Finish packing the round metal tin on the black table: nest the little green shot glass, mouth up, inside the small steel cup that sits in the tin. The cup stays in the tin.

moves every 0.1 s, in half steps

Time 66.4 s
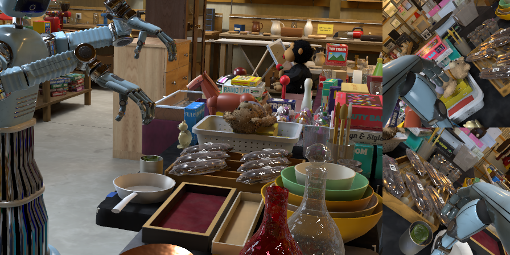C512 R459587705500600500597500474080t516541628i525637627m506637628r489638623l472641606e354562686 L469547795500600500403500525108t516477626i525345627m506345627r489344622l472344603e429532874

done
